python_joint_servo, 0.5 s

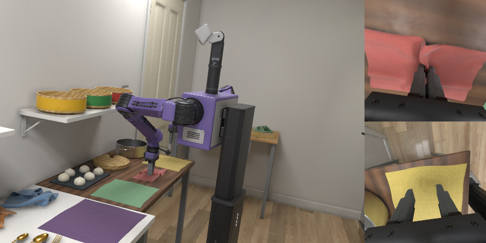R joints 135 74 21 113 -68 -74 -47, 420 -391 912, 0 0 -100, -99 -17 0, 45. L joints 91 6 54 101 -79 -64 123, 360 -19 814, 0 0 -100, -17 99 0, 9. Torso joints 815. Base. Camera -567 1549 1457, 43 -88 -18, -88 -45 11
right.servo_j([2.363, 1.298, 0.361, 1.977, -1.195, -1.297, -0.826])
right.gripper.move(0.045)
left.servo_j([1.590, 0.108, 0.945, 1.760, -1.376, -1.121, 2.154])
left.gripper.move(0.009)
torso.move(0.815)
base.move(0.000, 0.000, 0.000)

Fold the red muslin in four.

right.servo_j([2.364, 1.299, 0.361, 1.978, -1.196, -1.297, -0.826])
left.servo_j([1.633, 0.120, 0.958, 1.795, -1.340, -1.135, 2.158])
left.gripper.move(0.005)
